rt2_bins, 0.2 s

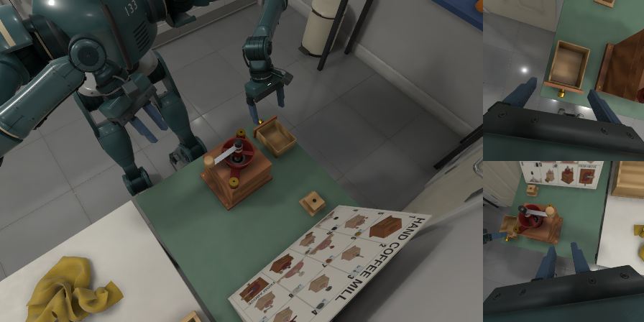R 426 -48 273, 48 24 -84, 43 -90 0, 30. L 428 305 101, 37 3 -93, 9 -100 0, 99. Base. Camera 841 -138 849, -37 31 -87, 58 81 4

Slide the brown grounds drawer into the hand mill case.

0 128 128 128 128 128 128 186 125 125 114 128 133 122 1 128 128 128
